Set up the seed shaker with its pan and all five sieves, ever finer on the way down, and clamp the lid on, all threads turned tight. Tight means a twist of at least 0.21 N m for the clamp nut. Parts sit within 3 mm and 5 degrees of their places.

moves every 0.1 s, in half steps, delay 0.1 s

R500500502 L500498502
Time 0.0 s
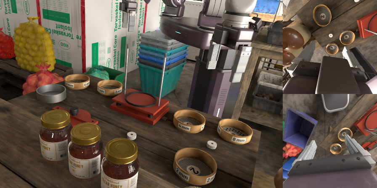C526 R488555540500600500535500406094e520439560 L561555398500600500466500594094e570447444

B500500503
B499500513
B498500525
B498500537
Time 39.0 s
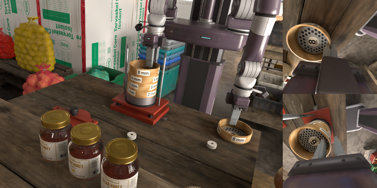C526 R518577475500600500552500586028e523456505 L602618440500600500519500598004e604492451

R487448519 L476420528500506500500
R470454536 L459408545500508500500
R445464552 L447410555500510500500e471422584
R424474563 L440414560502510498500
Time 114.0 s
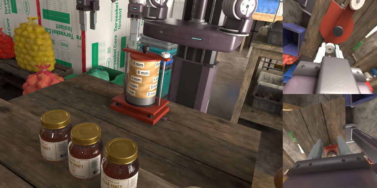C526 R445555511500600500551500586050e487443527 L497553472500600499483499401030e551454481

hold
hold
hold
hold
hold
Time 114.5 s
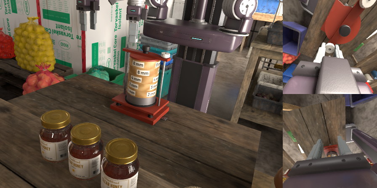C526 R445555511500600500551500586050e487443527 L496554474500600500485500401030e551455482

L500500500
L496502500
L494502502
L494502502
L494502500
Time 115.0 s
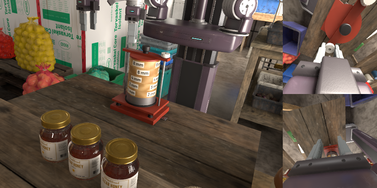C526 R445555511500600500551500586050e487443527 L495554474500600500485500401030e550456482

L494502500500500502500
L494500502
L494500502
L494502500
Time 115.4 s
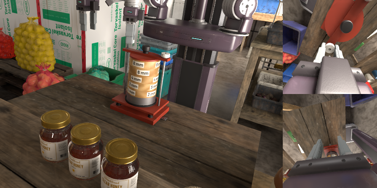C526 R445555511500600500551500586050e487443527 L493555474499600500485500401030e548457482

L494502500
L498504500
L502508502
L504508502
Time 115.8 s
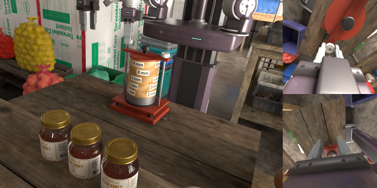C526 R445555511500600500551500586050e487443527 L491556474499600500485500401030e547458482

L504510500
L504510500
L504508500
L504508500
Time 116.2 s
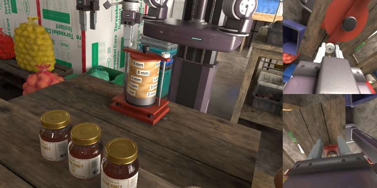C526 R445555511501600500551500586050e487443527 L491559474499600500485500401030e546459482

L504510500
L504510500
L504514500
L502498500
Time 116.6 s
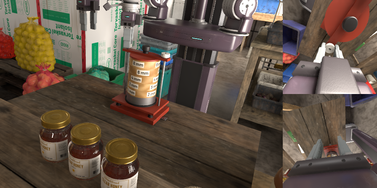C526 R445555511500600500551500586050e487443527 L491559474499600500485500401030e546459481

hold
hold
hold
hold
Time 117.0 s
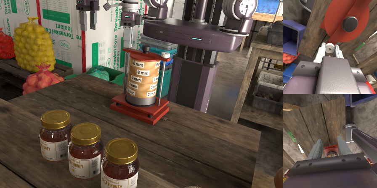C526 R445555511500600500551500586050e487443527 L491559474499600500485500401030e546459482

hold
L504498500500550500500
L504500500500600500500
L504500500500614500500
L504500500500616500500
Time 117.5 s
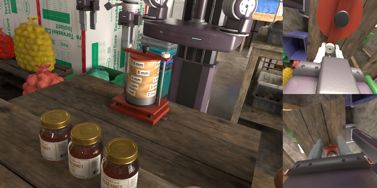C526 R445555511500600500551500586050e487443527 L491559474499600500440499420030e546459481

L504500500500616498500
L504500500500614498500
L504500500500616500500
L504500500498614500500
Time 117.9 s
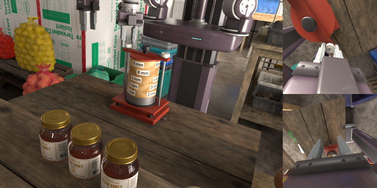C526 R445555511500600500551500586050e487443527 L491559474499600500400499496030e546459481

L504500500498614500500
L504500500500616500500
L504500500498616498500
L504500500498616500500
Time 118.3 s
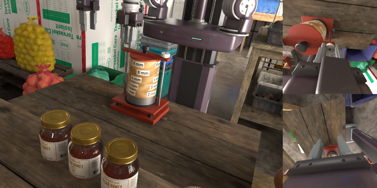C526 R445555511500600500551500586050e487443527 L491559474499600500426499568030e546459481

L504500500500616500500
L504500500498616500500
L504500500498614500500
L504500500498614500500
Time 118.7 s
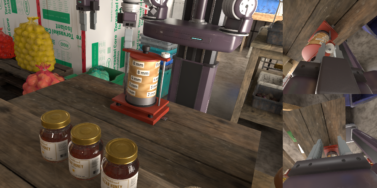C526 R445555511500600500551500586050e487443527 L491560474499600500518500598030e546459481

L504500500498616500500
L504500500498618500500
L504500500498616500500
L504500500498616500500
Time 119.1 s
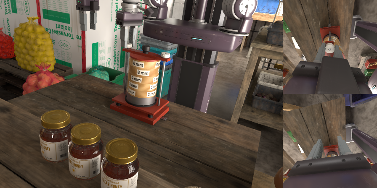C526 R445555511500600500551500586050e487443527 L491560474499600500588500548030e546459481

L504500500498616500500
L504500500500616500500
L504500500500616500500
L504500500498614500500
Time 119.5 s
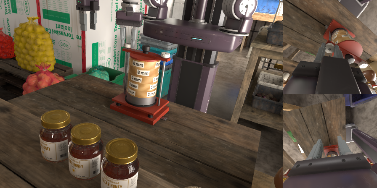C526 R445555511500600500551500586050e487443527 L491560474500600500592500462030e546459481

L504500500500614500500
L504500500500608500511
L504500500500566500500
L504500500500524500500
